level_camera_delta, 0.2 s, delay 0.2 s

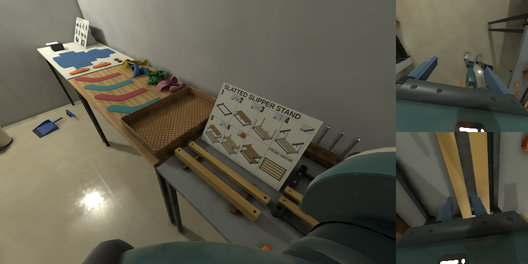R 401 555 251, 0 100 0, -70 0 -71, 41. L -447 263 113, 0 100 0, 90 0 43, 110. Base. Camera 1417, 0 67 74, 100 0 0

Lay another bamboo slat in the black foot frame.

R451477527500502500506 L500500500 B500500500
